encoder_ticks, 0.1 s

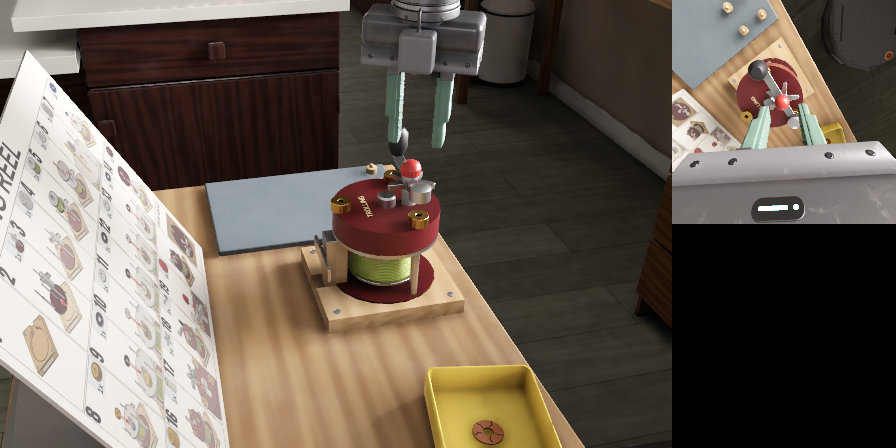R joints -21 34 85 0 61 113, 543 111 192, 0 0 -100, -100 5 0, 34. Torso joints 471. Camera 480 811 515, 17 -83 -53, -98 -21 1
1815,2436,3015,2048,2740,3338,34,471

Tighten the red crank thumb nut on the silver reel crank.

1810,2383,3041,2048,2768,3109,34,471
